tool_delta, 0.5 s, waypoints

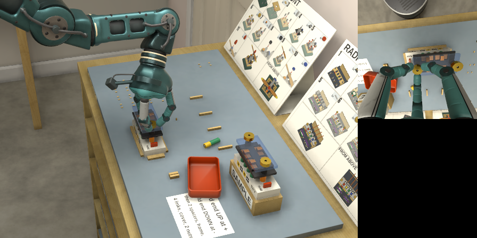R -51 797 1036, 0 100 0, 32 0 95, 20, tips 0 -18 153, 16 9 153, -16 9 153. Base. Camera 1737, 1 61 80, 100 -2 0

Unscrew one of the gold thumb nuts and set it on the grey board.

R500501502499500459483t500509494i489493493m512493493 B500500500
